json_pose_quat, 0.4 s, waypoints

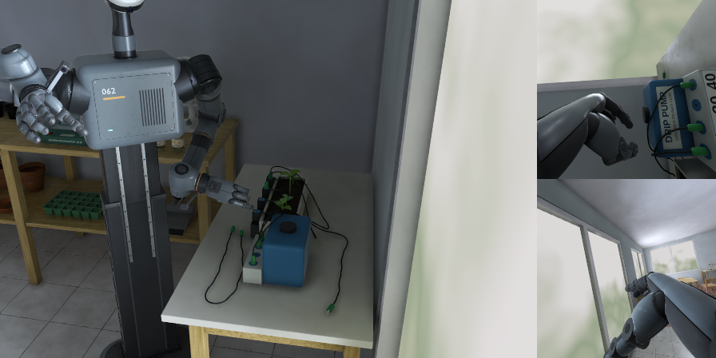R 504 -207 637, 72 50 -47, 69 -58 44, 96, tips 17 -13 122, 29 106 123, 6 107 125, -18 107 121. L 216 298 218, -5 86 -52, -94 -22 -27, 12, tips 17 -26 123, 25 -66 125, 6 -44 75, -13 -40 67. Base. Camera 1576 -243 997, -82 37 -43, 41 91 1
{"right": {"position": [0.504, -0.207, 0.637], "rotation": [0.023, -0.725, -0.459, -0.513], "gripper": 0.096, "thumb": [0.017, -0.013, 0.122], "index": [0.029, 0.106, 0.123], "middle": [0.006, 0.107, 0.125], "ring": [-0.018, 0.107, 0.121]}, "left": {"position": [0.216, 0.298, 0.218], "rotation": [0.390, -0.719, 0.490, 0.301], "gripper": 0.012, "thumb": [0.017, -0.026, 0.123], "index": [0.025, -0.066, 0.125], "middle": [0.006, -0.044, 0.075], "ring": [-0.013, -0.040, 0.067]}, "base": [0.000, 0.000, 0.000]}

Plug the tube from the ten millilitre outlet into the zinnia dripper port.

{"right": {"position": [0.504, -0.207, 0.636]}, "left": {"position": [0.275, 0.308, 0.252], "rotation": [0.303, -0.787, 0.425, 0.329], "gripper": 0.003, "thumb": [0.017, -0.031, 0.122], "index": [0.024, -0.060, 0.123], "middle": [0.006, -0.044, 0.074], "ring": [-0.013, -0.040, 0.066]}}
